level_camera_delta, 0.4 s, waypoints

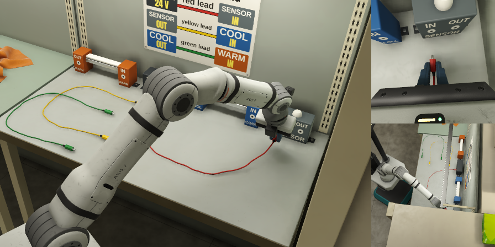R 318 858 1046, 21 91 36, 87 -1 -50, 12. Camera 917, 2 61 79, 100 -4 0

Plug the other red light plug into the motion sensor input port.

R514505519500494500488
